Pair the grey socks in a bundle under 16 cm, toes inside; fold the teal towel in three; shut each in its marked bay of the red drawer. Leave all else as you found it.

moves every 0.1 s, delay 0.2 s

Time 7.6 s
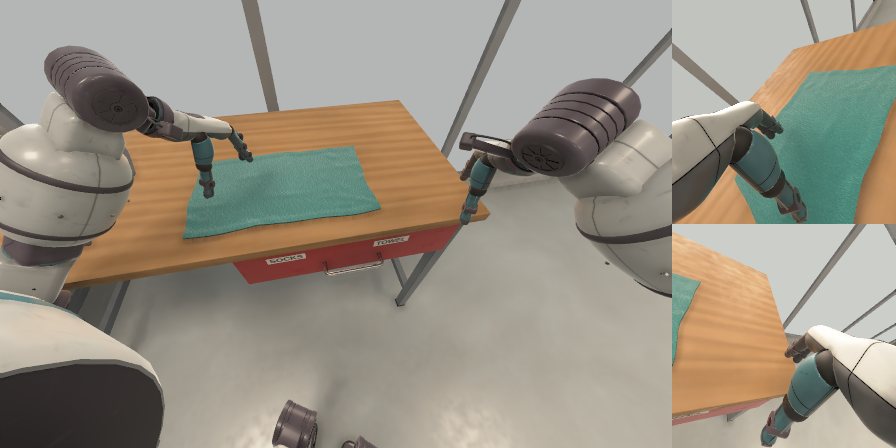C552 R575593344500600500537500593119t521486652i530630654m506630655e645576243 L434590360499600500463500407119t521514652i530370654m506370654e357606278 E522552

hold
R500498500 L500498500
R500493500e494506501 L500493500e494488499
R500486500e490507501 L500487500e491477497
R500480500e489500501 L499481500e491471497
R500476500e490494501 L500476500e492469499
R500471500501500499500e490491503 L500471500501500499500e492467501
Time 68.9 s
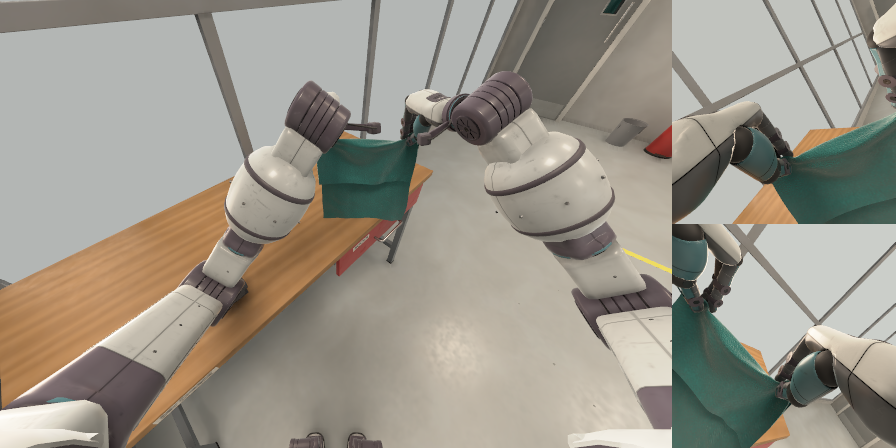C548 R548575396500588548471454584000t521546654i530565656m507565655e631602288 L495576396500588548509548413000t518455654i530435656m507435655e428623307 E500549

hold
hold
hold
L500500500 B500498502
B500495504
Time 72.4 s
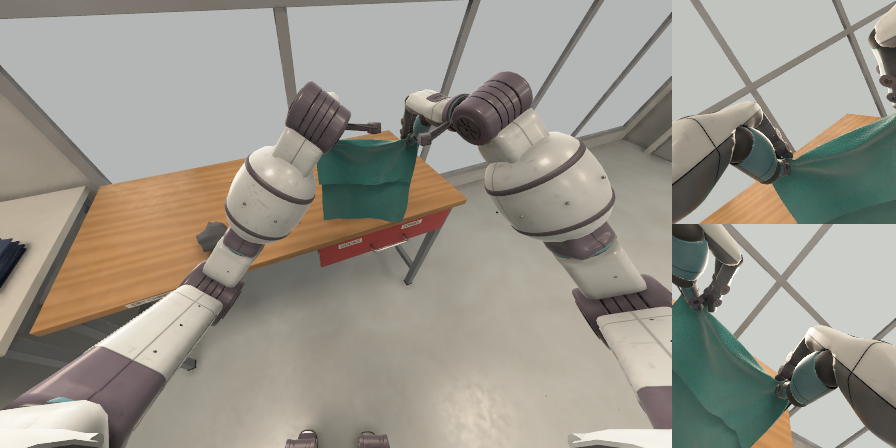C548 R548575396500588548471454584000t522546654i530565656m507564655e630603287 L495576396500588548510548413000t517455654i530437655m507434655e427623308 E500549

Lm500515492 B497460529
B498461528
B498462527
B498463527
B498464527
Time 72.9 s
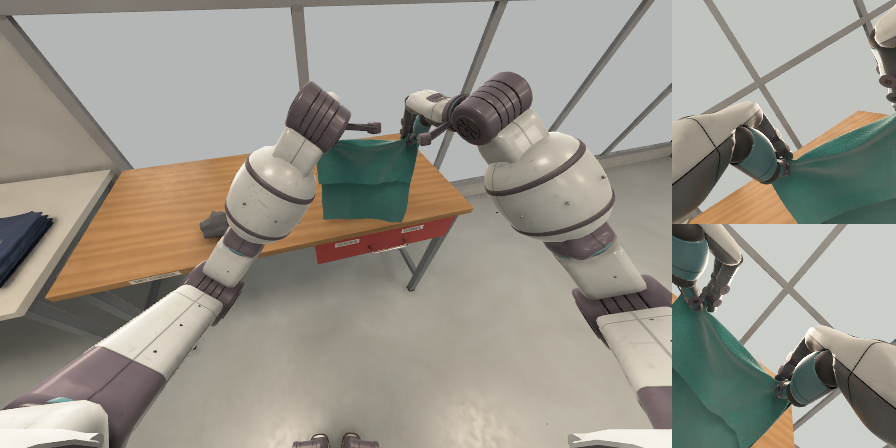C548 R548575396500588548471454584000t522546654i530566656m507564655e631603288 L495576396500588548510548413000t516455653i529437655m504435655e428623307 E500549

B498466525
B498467524
B498468523
B498469522
B498471521
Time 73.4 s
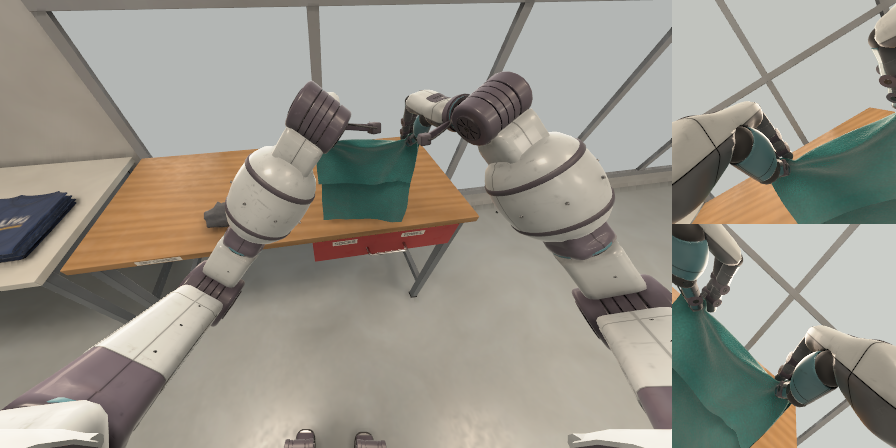C548 R548575396500588548471454584000t522546654i530566656m507564654e631603288 L495576396500588548510548413000t516455653i529437655m504435655e428623307 E500549

B498473520
B498475519
B498477517
B499479515
B499481514
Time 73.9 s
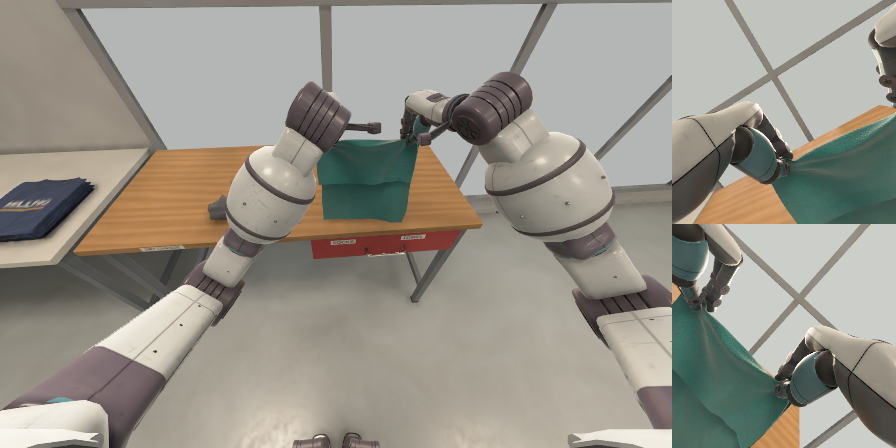C548 R548575396500588548471454584000t522546654i530566656m507564654e631603288 L495576396500588548510547413000t516455653i529437655m504435655e428623307 E500549

B499483513
B499485511
B499487509
B499489508
B499491506
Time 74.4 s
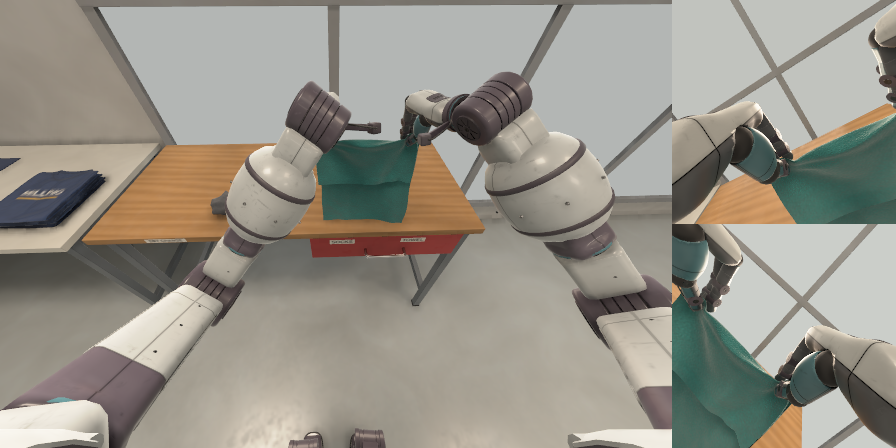C548 R548576396500588548471454584000t522546654i530566656m507564654e631603288 L495576396500588548510547413000t515455653i529437655m504435655e428623307 E500549

B499494504
B499496503
hold
hold
hold
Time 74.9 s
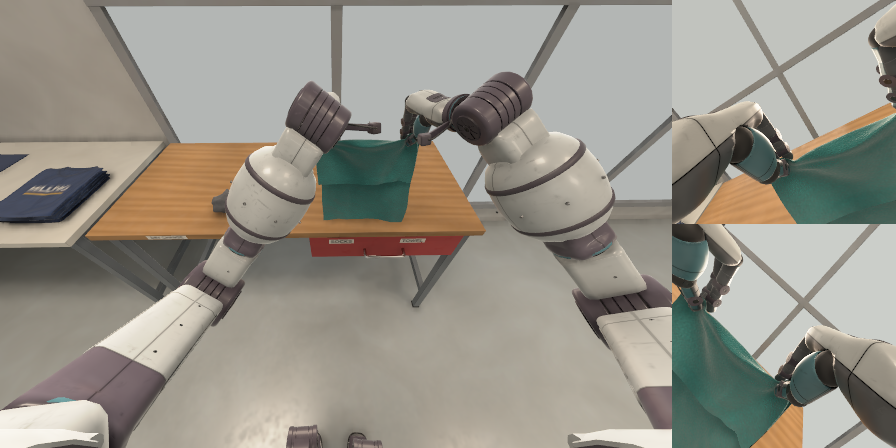C548 R548575396500588548471454584000t523546654i530566656m507564654e631603288 L495576396500588548510547413000t515455653i529437655m504435655e428623307 E500549

hold
hold
hold
hold
hold
hold
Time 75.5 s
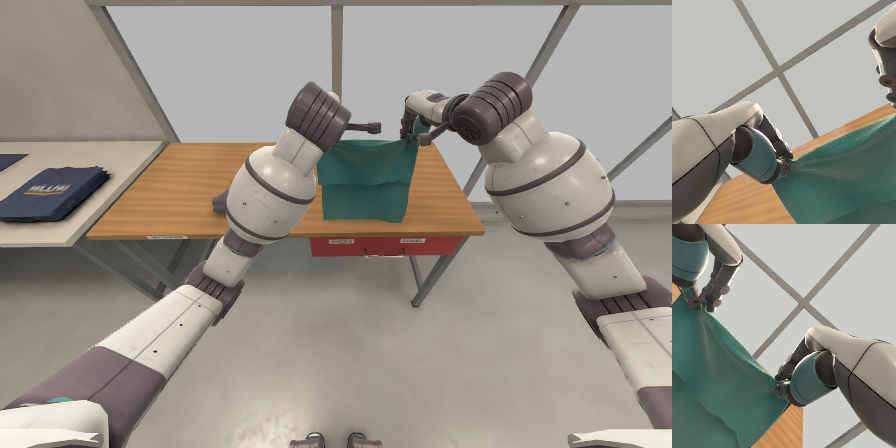C548 R548576396500588548471454584000t523546654i530566656m507564654e631603288 L495576396500588548510547413000t515455653i529437655m504435655e428623307 E500549

hold
hold
hold
hold
hold
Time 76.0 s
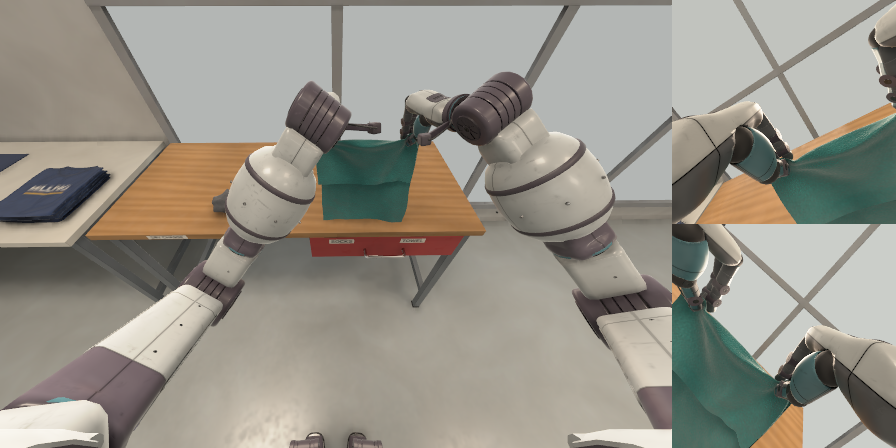C548 R548575396500588548471454584000t523546654i530566656m507564654e631603288 L495576396500588548510547413000t515455653i529437655m504435655e428623307 E500549

R500504509 L500505509
R500508518 L500511518
R500513526 L500517526
R501515531499500500500 L500520530499500500500e496499501
R500519532498500500500 L500522531498500500500e491493504
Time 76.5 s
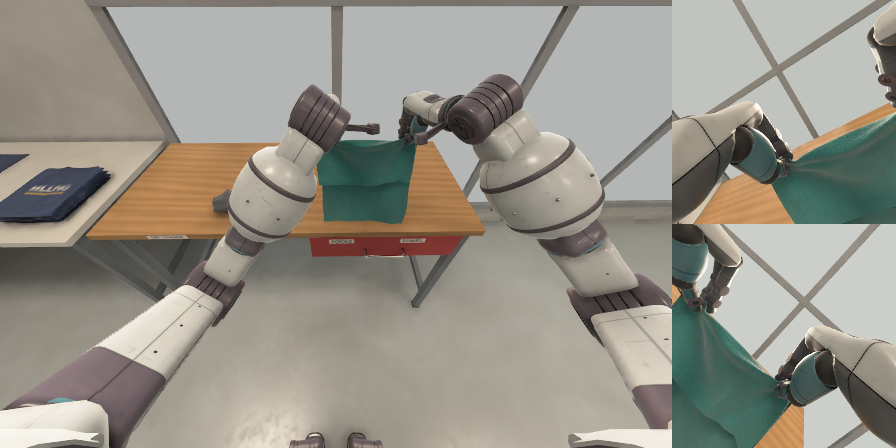C548 R548580404500588547470455584000t523546654i530566656m507564654e629604290 L495581404500588547510547412000t515455653i529438655m504435655e428623307 E500549

R500521531497500500500 L500523531497500500500e487488508
R500524531496500500500 L499524531496501499500e491489508
R500527531495500500500 L499527531495501499500e500494506
R500527531495500500500 L500527532495500499500e506495505
R501527531495500500500 L501526532495500500500
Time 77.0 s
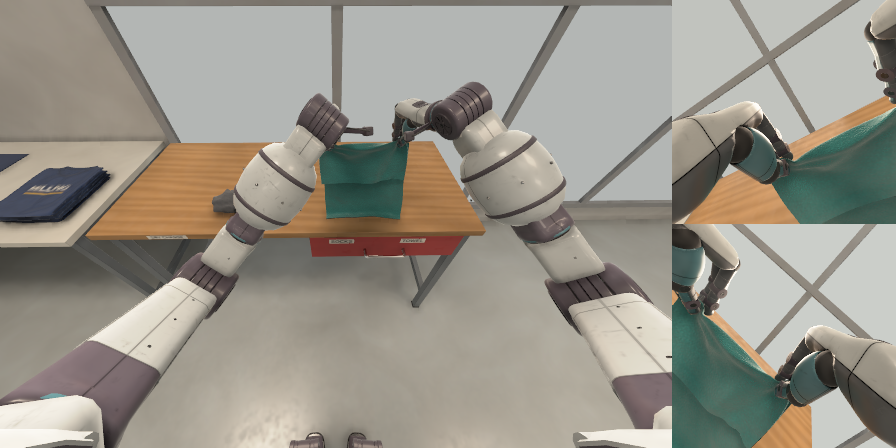C548 R548591419500591541470461587000t523546654i530566656m507564654e622604296 L495594419500591541510540409000t515455653i529438655m504435655e425619310 E500549

R501527531495500500500 L501527531495500500500e504490509
R500528531495500500500 L500528531495500499500e496484513
R500527531495500500500 L499526531495500499500e498483513
R500527531495500500500 L499526531495500499500e507487511
R500527531495500500500 L501527531494501499500
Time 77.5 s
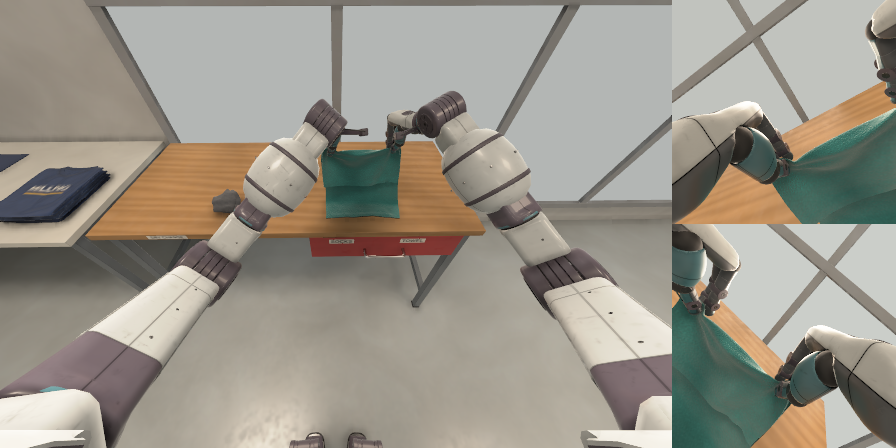C548 R548607437500595530470471591000t523546654i530566656m507563654e613604304 L495610437499595530510530405000t516456654i529438655m504435655e427612316 E500549

R501528531494500500500 L501527531494501500500
R500526531495500500500 L500525532495500500500
R500527531495501500500 L500526532496500500500
R500528531495501500500 L500527531495500500500
R500526527495500500500 L500526527495500499500
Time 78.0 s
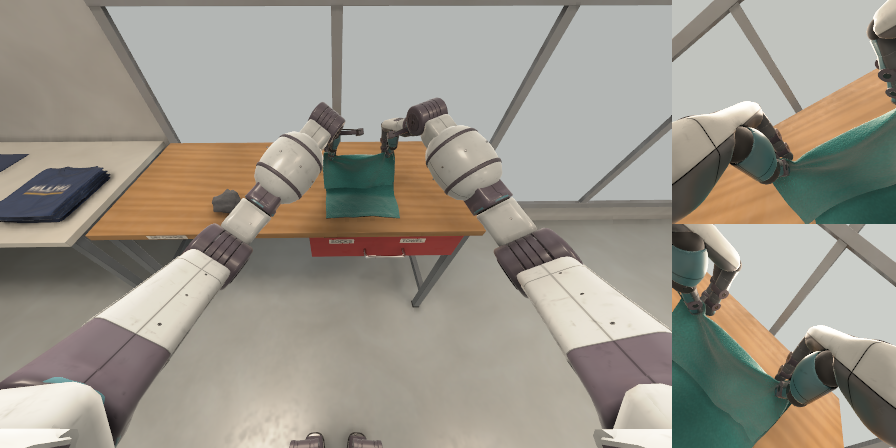C548 R548621452500598520471481594000t522546654i530566656m507563654e600600315 L495623452499598520510520402000t516456654i529438655m504435655e436605322 E500549

R500524508496500500500 L501523510496500499500
R500522488497500500500 L500521489497500500500
R502519474498500500500 L500518475498500500500
R501514470498500500500 L500513472499500500500e485520487
R500515470497500500500 L500513472498500500500
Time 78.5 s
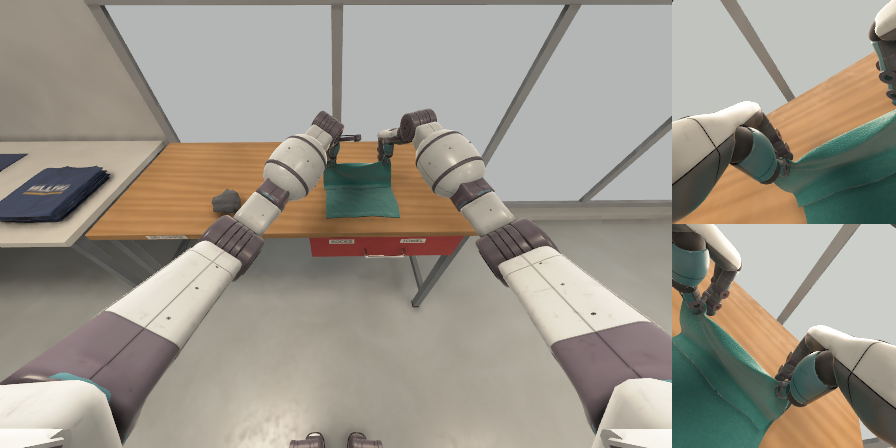C548 R548633452500599513471488595000t522546654i530566656m507563654e596601315 L495636452500599512510512401000t516456654i529438655m504435655e440606322 E500549

R500518471497500500500 L500517472497500500500
R500518472497500500500e516512482 L500518473496500500500
R501517472496500500500 L500516473496500500500
R500516471496500500500 L500514472497500500500
R500518470497500500500 L500516471496500500500
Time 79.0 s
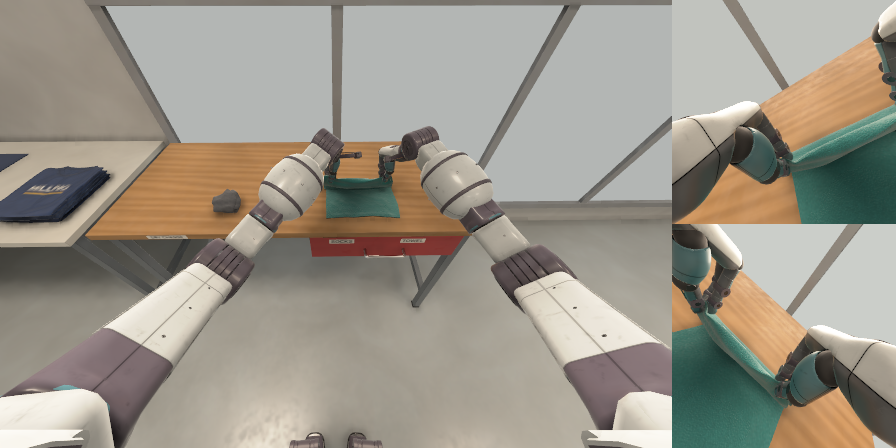C548 R548642437500600508471492595000t522546654i530566656m507563654e605609305 L495644438500600508510508401000t516456654i529438655m504435655e433616314 E500549

R500517471497500500500 L500517472496500500500
R500516471496500500500 L500515473497500500500
R500517471496500500500 L500516473497500500500e490513486
R500517472497499500500 L500516473496500500500
R500514476497500500500 L499513476
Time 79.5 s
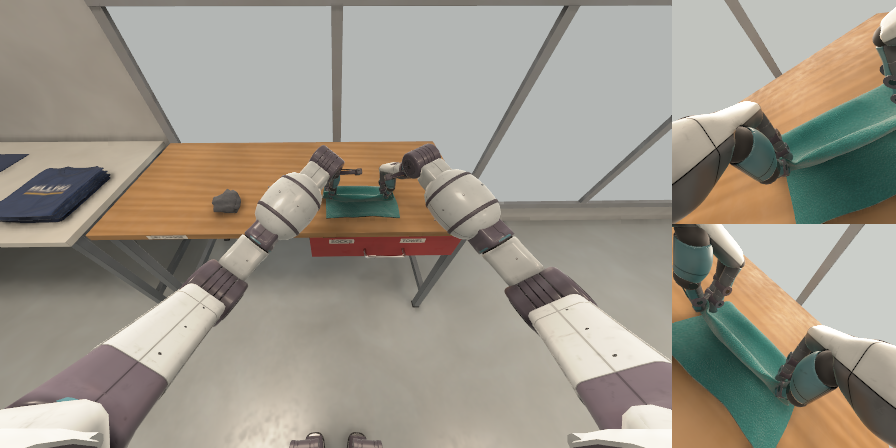C548 R548652419500600503471497596000t522546654i530566656m507563654e611615295 L495653421500600503510503401000t516456654i529438655m504435655e428624306 E500549

R500511480497500500500m500489494 L500510481497500500500m503514493
R500507489t502527488i499483492m500497497 L500506489t509471489i499513494m502506496
Rt500504496i499505499m499512500 L500502497t507495497i500491501m502491499
Rt499486499i499517499m500515500 Lt506512499i501479500m501485499
R500500500t498482500i498520499m500521501 Lt506516500i501478501m501484499
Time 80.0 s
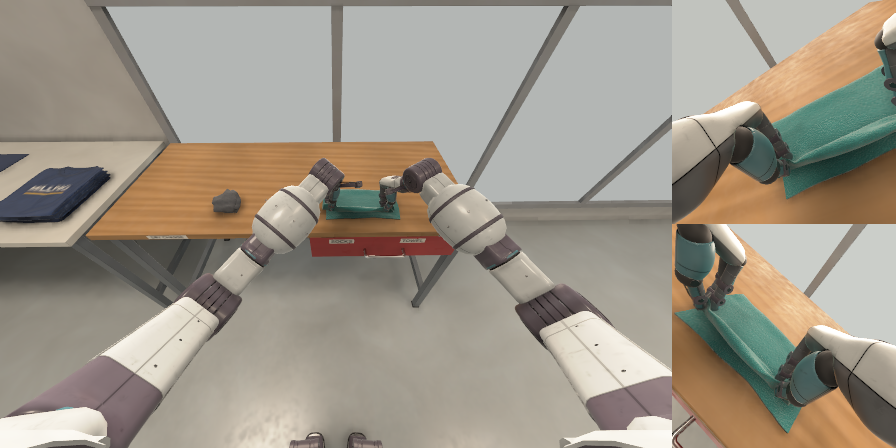C548 R548656412500600500471500596000t523547653i531568656m506566653e614618290 L495656414500600500510500401001t516455653i528436655m505432655e426628301 E500549

Rt499481501i499519498m500517501 Lt504519501i501479498m500485500
Rt500492501i500508500m500509501 Lt500508500i500492499m500492500
Rt500499500i500501500m500501500 Lt500501500i500499499
Ri500497500m500498500 Lt499498500
Ri500498500 Lm500501500
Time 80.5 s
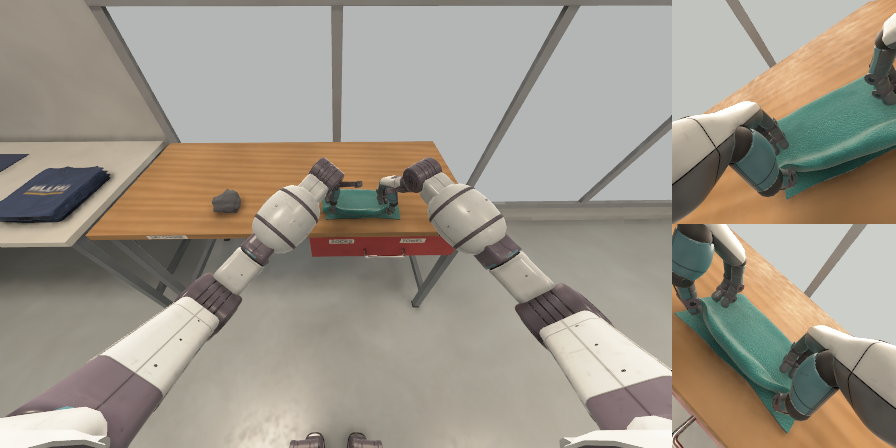C548 R548656412500600500471500596037t521529653i530587655m506587654e614618290 L495656414500600500510500401037t522471653i530413654m506414654e426628301 E500549

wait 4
R500499500 L501499500
hold
hold
hold
R500493500 L500490500t500503500i500497500m500497500
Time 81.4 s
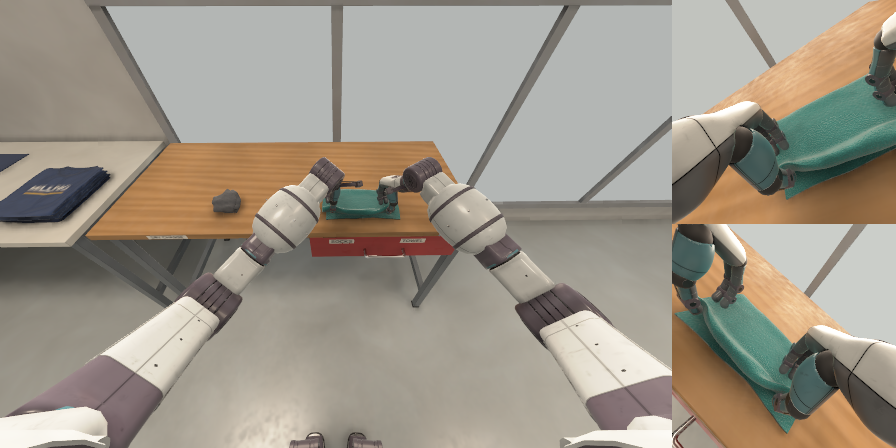C548 R548656412500600500471500596035t521530653i529586654m506586654e614618290 L495656414500600500510500401035t522470653i530414654m506414654e426628301 E500549

R500484500 L499479500t500506500i500494500m500493500
R501475497501500501500 L495468501500502500500t500510500i500491500m500490500
R502475490502501501500 L487467501500505500500t500511500i500489500m500489500
R504482477506503502500e521502478 L473473502500510500500t500511500i500489500m500489500e471488504
R506492465510504503500 L460484503500515500500t500511500i500489500m500489500e459488498
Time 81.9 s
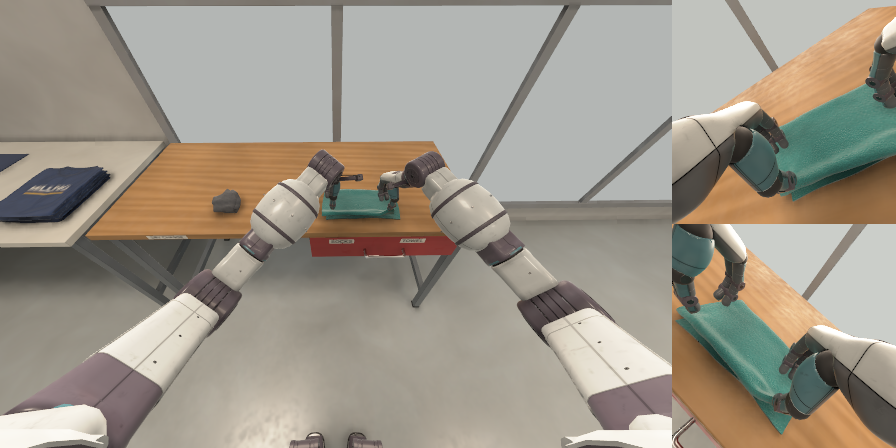C548 R549647410499600502471498596035t521530653i529586654m506586654e617616289 L492645414500600500507500400054t521479653i530405654m506405654e424625304 E500549

R507501457512505503500 L452492504500518500500t500512500i500489500m500489500
R507504455513505504500 L450495505500519500500t500512500i500489500m500489500
R507508454513505504500 L450498505500519500500t500512500i500489500m500489500
R508509454512505504500 L450498506500518499500t500511500i500489500m500489500
R508508454512505504500 L450498505500518499500t500511500i500490500m500489500
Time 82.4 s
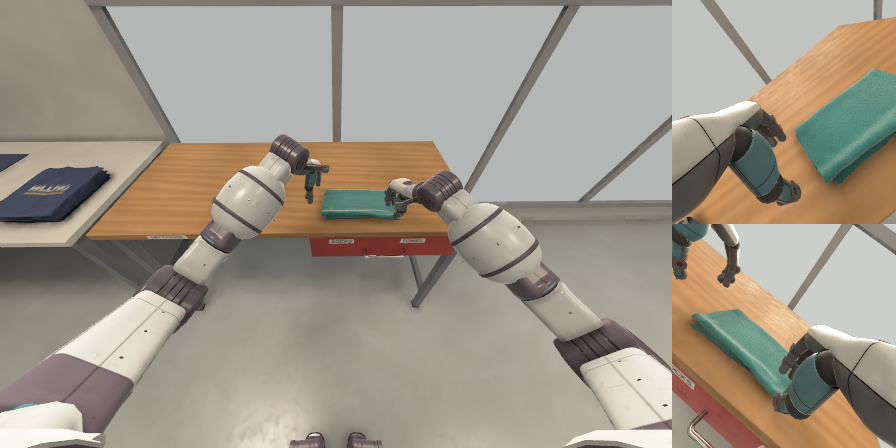C548 R552645393494598521480478595035t521530653i529586654m506586654e630623263 L472640416499600500479500402085t521495653i530389654m506389654e402619301 E500549

R507508455513505503500 L450497505500519499500t500511499i500489500m500489500
R507509456513505503500e508507438 L452498505500518500500t500510499i500493500m500489500
R506510458512505503500 L454498505499517500500i500494499m500493500
R507513461512504503500 L455498505499517500500
R506519462512504504500 L454498505500517499500
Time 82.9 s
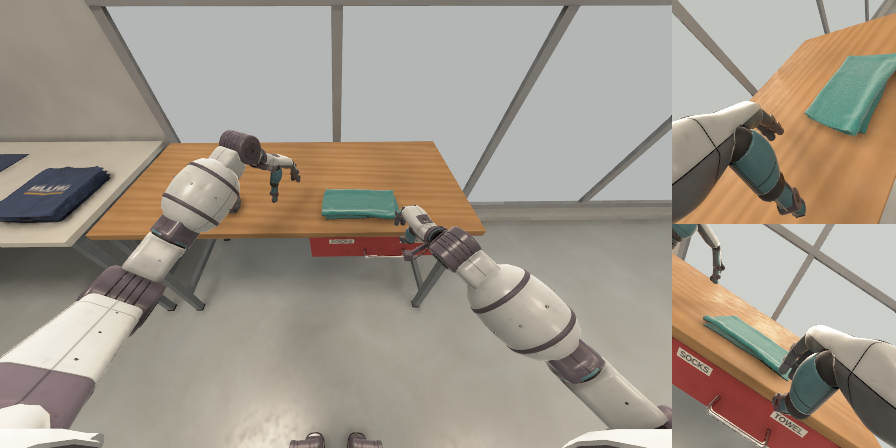C548 R556648370491590544491456589035t521530653i529586654m506586654e635628230 L446638419499600501447500415119t521512652i530373654m506372654e386611298 E500549

R506527467510504503500 L451498505500517499500
R505537475508504502500 L451498505500518500500
R503543489505503501500e461521461 L451497506500518501500
R502546500e468518481 L452498506499518501500
R501542510e474516497 L452498506499519500500
